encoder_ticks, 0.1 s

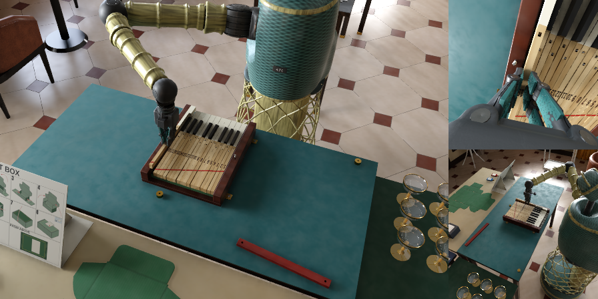R joints 110 69 66 122 -90 -81 57, 614 -349 899, 5 -2 -100, 8 100 -1, 11. Torso joints 587. Base. Camera 1642 158 2050, -66 -18 -73, -28 96 2
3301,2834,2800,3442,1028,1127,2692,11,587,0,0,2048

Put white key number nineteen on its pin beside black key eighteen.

3294,2834,2794,3441,1020,1138,2692,0,587,0,0,2048
